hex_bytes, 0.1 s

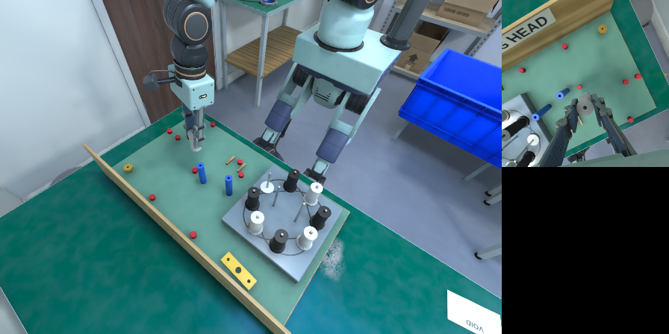R -127 453 433, -9 99 -6, -62 -1 78, 29. Base. Camera 589, 5 80 60, 100 -6 0

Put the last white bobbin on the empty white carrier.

7966EC7A081280777BFFF800800800
